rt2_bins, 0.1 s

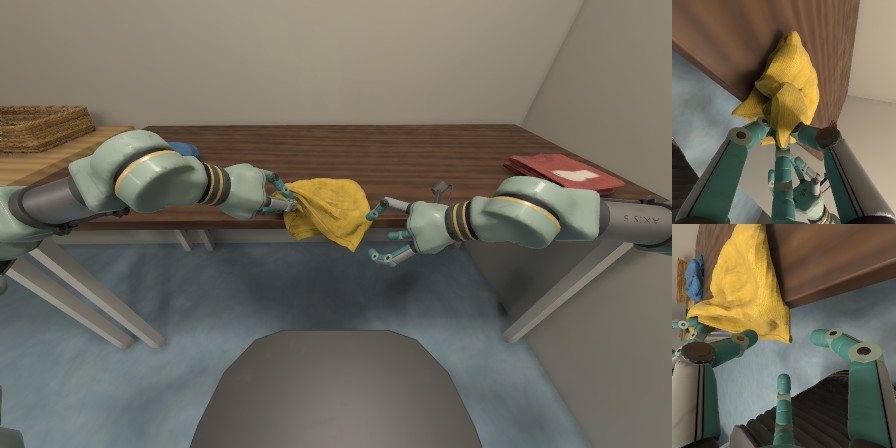R 452 -93 812, 48 63 -61, -45 -43 -79, 68, tips 0 -42 146, 36 21 147, -37 21 147. L 499 101 866, 62 -51 -59, 71 6 70, 1, tips 0 8 147, 8 -6 148, -6 -6 148. Base. Head 0 40. Camera 109 0 1132, 76 0 -65, 0 -100 0

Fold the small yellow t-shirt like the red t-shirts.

0 128 128 122 124 120 136 133 128 128 128 128 128 128 128 128 128 128 128 128 128 128 128 166 128 128 128 128 128 128 128 128 128 128 128 128 128 128
